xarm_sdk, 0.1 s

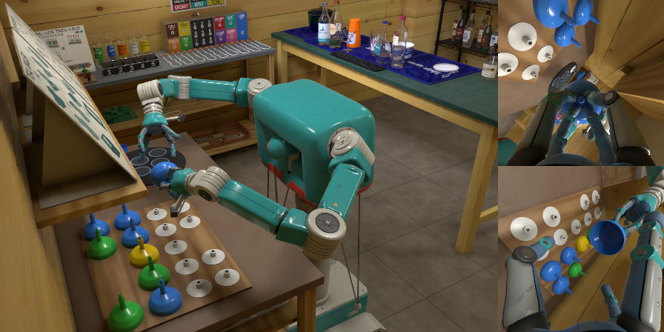R 521 -83 221, 19 73 -66, 84 22 50, 100, tips 0 -56 123, 96 0 109, 0 57 123, -96 0 109. L 544 82 204, 29 -89 -36, 95 25 17, 10, tips 0 14 123, 13 0 123, 0 -9 122, -10 0 122. Base. Camera 803 1174 871, -37 -79 -49, -89 45 -5
right.set_servo_cartesian([521.3, -82.5, 221.2, 143.1, -34.5, 128.0])
right.set_gripper_position(672)
right.move_thumb(0.0, -56.4, 123.5)
right.move_index(96.3, 0.0, 108.5)
right.move_middle(0.0, 56.8, 123.2)
right.move_ring(-96.3, 0.0, 108.5)
left.set_servo_cartesian([543.6, 82.4, 203.8, 154.5, 66.5, 80.9])
left.set_gripper_position(67)
left.move_thumb(0.0, 14.3, 123.0)
left.move_index(13.3, 0.0, 123.2)
left.move_middle(0.0, -9.0, 121.9)
left.move_ring(-9.6, 0.0, 121.7)
base.move(0.0, 0.0, 0.0)

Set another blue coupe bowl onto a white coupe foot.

right.set_servo_cartesian([515.0, -47.8, 227.7, 140.5, -41.8, 126.1])
right.set_gripper_position(674)
right.move_thumb(0.0, -57.1, 123.7)
right.move_index(95.7, 0.0, 108.6)
right.move_middle(0.0, 57.1, 123.1)
right.move_ring(-95.7, 0.0, 108.6)
left.set_servo_cartesian([526.2, 71.1, 208.5, 173.7, 71.9, 106.4])
left.set_gripper_position(0)
left.move_thumb(0.0, 4.1, 117.8)
left.move_index(-2.5, 2.0, 114.3)
left.move_middle(2.0, -1.4, 118.0)
left.move_ring(-3.4, 2.0, 118.3)
